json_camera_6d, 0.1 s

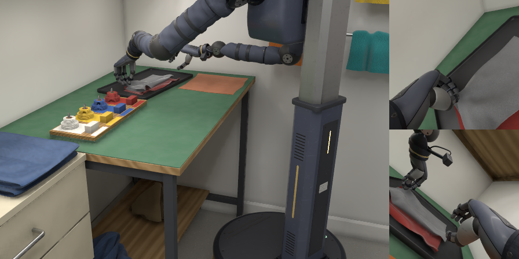R -88 -301 2075, -58 58 57, -72 -69 -2, 33, tips 15 23 125, 21 70 125, 4 71 126, -12 71 122, -27 73 109. L -288 -207 1977, 3 93 37, 81 19 -56, 0, tips 15 -43 123, 21 -56 125, 4 -55 124, -13 -53 122, -28 -54 109. Base. Camera 596, 0 -93 -38
{"right": {"position": [-0.088, -0.301, 2.075], "rotation": [-0.382, 0.426, -0.820, -0.722, -0.692, -0.024], "gripper": 0.033, "thumb": [0.015, 0.023, 0.125], "index": [0.021, 0.070, 0.125], "middle": [0.004, 0.071, 0.126], "ring": [-0.012, 0.071, 0.122], "little": [-0.027, 0.073, 0.109]}, "left": {"position": [-0.288, -0.207, 1.977], "rotation": [0.587, -0.312, 0.747, 0.809, 0.193, -0.555], "gripper": 0.000, "thumb": [0.015, -0.043, 0.123], "index": [0.021, -0.056, 0.125], "middle": [0.004, -0.055, 0.124], "ring": [-0.013, -0.053, 0.122], "little": [-0.028, -0.054, 0.109]}, "base": [0.000, 0.000, 0.000]}

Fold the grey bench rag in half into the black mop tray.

{"right": {"position": [-0.088, -0.301, 2.075], "rotation": [-0.382, 0.426, -0.820, -0.722, -0.692, -0.024], "gripper": 0.033, "thumb": [0.015, 0.023, 0.125], "index": [0.021, 0.070, 0.125], "middle": [0.004, 0.071, 0.126], "ring": [-0.012, 0.071, 0.122], "little": [-0.027, 0.073, 0.109]}, "left": {"position": [-0.288, -0.213, 1.975], "rotation": [0.587, -0.307, 0.749, 0.809, 0.208, -0.549], "gripper": 0.000, "thumb": [0.016, -0.050, 0.120], "index": [0.020, -0.051, 0.123], "middle": [0.004, -0.053, 0.123], "ring": [-0.013, -0.053, 0.122], "little": [-0.027, -0.055, 0.109]}, "base": [0.000, 0.000, -0.001]}
